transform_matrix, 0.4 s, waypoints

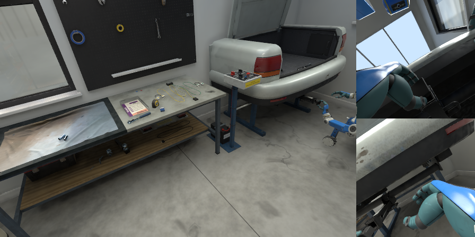R 445 -74 162, 47 85 -22, 88 -46 11, 48, tips 16 15 124, 21 78 125, 4 78 126. L 480 156 133, 95 -23 19, 18 -4 -98, 43, tips 15 -18 124, 22 -75 126, 5 -76 125. Base. Camera -402 2394 1262, 76 -38 -52, -50 -86 -10
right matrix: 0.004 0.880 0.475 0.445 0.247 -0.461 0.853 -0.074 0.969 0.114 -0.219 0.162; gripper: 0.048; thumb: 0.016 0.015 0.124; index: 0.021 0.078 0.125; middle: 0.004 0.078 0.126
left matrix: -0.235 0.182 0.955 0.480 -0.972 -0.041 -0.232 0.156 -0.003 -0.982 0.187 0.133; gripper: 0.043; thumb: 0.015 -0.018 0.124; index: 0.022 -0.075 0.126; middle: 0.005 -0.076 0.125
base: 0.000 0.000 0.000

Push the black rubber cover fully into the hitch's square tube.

right matrix: 0.004 0.880 0.475 0.445 0.246 -0.461 0.853 -0.074 0.969 0.114 -0.219 0.162
left matrix: -0.255 0.204 0.945 0.489 -0.967 -0.049 -0.250 0.158 -0.005 -0.978 0.210 0.133; gripper: 0.028; thumb: 0.018 -0.051 0.114; index: 0.020 -0.053 0.120; middle: 0.005 -0.064 0.122
